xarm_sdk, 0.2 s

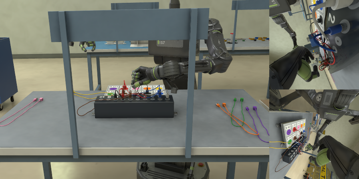R 396 -367 272, 65 57 -51, -65 76 1, 13, tips 15 27 124, 15 66 125, 6 43 74, -10 40 66, -22 39 59. L 554 -35 148, 45 -78 -43, 86 50 -2, 12, tips 18 -28 107, 18 -66 108, 6 -44 76, -10 -40 66, -22 -39 58. Base. Camera 1660 532 530, -85 -42 -31, -44 90 -2
right.set_servo_cartesian([396.3, -367.2, 271.8, 178.6, 59.6, -140.5])
right.set_gripper_position(114)
right.move_thumb(15.1, 27.1, 124.4)
right.move_index(15.3, 66.4, 125.1)
right.move_middle(6.5, 43.5, 74.4)
right.move_ring(-9.6, 39.9, 66.5)
right.move_little(-21.7, 39.1, 59.2)
left.set_servo_cartesian([554.1, -35.0, 148.1, -177.3, 64.6, 122.7])
left.set_gripper_position(105)
left.move_thumb(17.6, -27.9, 106.7)
left.move_index(17.6, -65.5, 107.5)
left.move_middle(6.2, -44.0, 75.7)
left.move_ring(-9.7, -40.0, 65.9)
left.move_little(-21.6, -39.1, 57.9)
base.move(0.0, 0.0, 0.0)

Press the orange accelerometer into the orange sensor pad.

right.set_servo_cartesian([396.3, -367.6, 271.2, 178.6, 59.6, -140.6])
right.set_gripper_position(113)
right.move_thumb(15.1, 27.4, 124.3)
right.move_index(15.1, 66.1, 125.1)
right.move_middle(6.3, 43.7, 73.9)
right.move_ring(-9.5, 39.9, 66.5)
right.move_little(-21.5, 39.1, 59.3)
left.set_servo_cartesian([547.6, -25.1, 175.0, -177.4, 64.5, 122.7])
left.set_gripper_position(92)
left.move_thumb(17.9, -28.2, 106.5)
left.move_index(17.7, -64.7, 107.5)
left.move_middle(6.2, -44.0, 75.4)
left.move_ring(-9.7, -40.0, 66.3)
left.move_little(-20.6, -39.1, 59.9)
base.move(0.0, -0.1, 0.0)
